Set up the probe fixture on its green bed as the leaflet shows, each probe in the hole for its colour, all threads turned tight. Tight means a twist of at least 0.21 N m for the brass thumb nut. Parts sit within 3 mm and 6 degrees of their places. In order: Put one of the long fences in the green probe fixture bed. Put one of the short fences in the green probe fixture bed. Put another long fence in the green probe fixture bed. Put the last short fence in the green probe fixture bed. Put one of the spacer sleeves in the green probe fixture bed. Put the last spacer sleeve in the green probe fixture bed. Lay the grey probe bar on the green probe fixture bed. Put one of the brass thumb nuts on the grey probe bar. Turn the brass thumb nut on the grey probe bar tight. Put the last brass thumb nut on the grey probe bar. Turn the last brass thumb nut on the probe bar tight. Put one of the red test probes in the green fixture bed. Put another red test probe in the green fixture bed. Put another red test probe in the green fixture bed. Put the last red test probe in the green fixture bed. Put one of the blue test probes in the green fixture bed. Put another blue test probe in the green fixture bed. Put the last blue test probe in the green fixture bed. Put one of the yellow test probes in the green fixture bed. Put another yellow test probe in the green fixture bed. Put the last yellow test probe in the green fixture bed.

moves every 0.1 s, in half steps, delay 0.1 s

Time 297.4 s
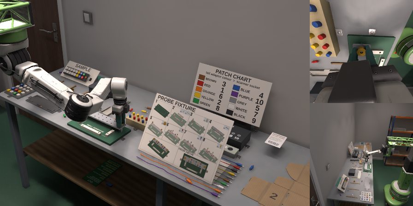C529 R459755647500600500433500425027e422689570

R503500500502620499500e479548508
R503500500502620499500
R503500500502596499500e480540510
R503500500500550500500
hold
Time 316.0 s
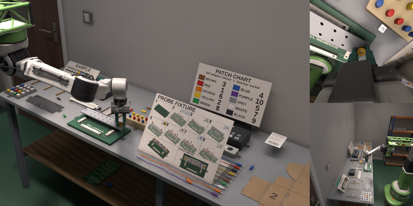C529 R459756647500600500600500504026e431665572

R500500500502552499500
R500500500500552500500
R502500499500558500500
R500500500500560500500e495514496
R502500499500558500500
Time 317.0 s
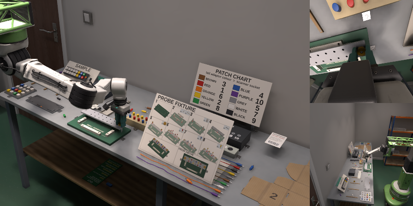C529 R459756647500600500578500437026e429671571

hold
R500500500500500500510
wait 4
R500498500
hold
hold
R500500500
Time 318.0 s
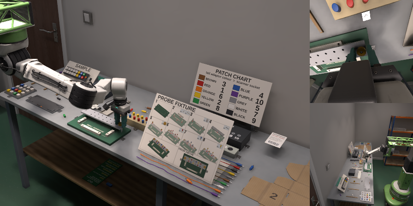C529 R459756647500600500578500437036e429671571

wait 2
R500472500500500500508
R496444505500498500500
R477436529500488500500e514462512
R452450560500476500500e522468534
R435472584500468500500e527486554
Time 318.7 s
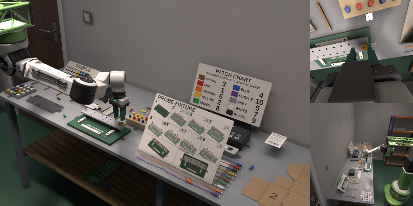C529 R455745653500600500583500444043e432664573

R429488596500464500500e529502570
R424498600500462500500e528508583
R426500598500462500500e526506590
R426500599500462500500e522506595
R426500599500460500500e517508601
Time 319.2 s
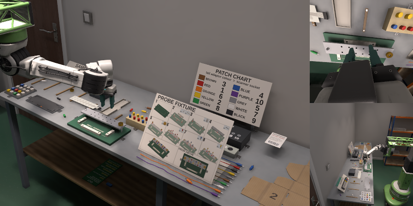C529 R433743682501600500598499478044e439665595

R426498599500460500500e510510606
R426500599501462502500e504506608
R424500600501462502500e498504610
R426498599500462500500e491504613
R426498599500462500500e484502613
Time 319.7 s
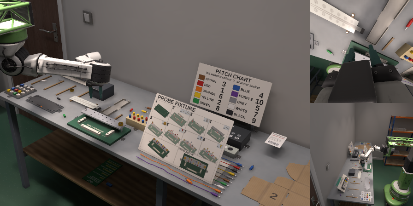C529 R415743705500600500599500511044e439667625

R426498599502462499500e475504612
R426500599502462499500e466504614
R424500600500462500500e460500611
R426498599501462502500e453498609
R427498600501460502500e445498604
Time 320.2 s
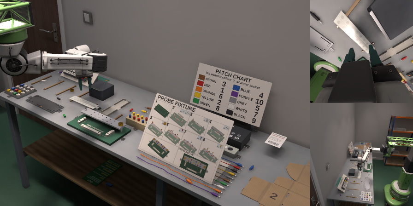C529 R395743731500600500590500544044e429667654

R427498600502462499500e435500604
R424498600502462499500e427502600
R425500597500462500500e419498596
R429504596500462500500
R436526586502466499500
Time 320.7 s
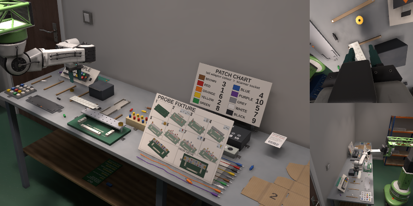C529 R374744760500600499566501575044e409667681

R449552566503474500500
R471570538503486500500
R491572514502494499500e465536513
R501560502e481528501
R502540499e488520501
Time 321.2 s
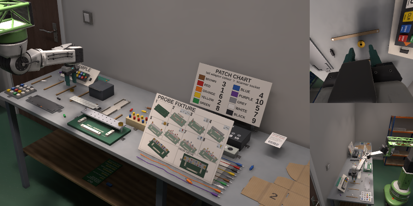C529 R368759767500600500558500581044e394676689

R502518499
R502506499
hold
hold
hold
R502516499
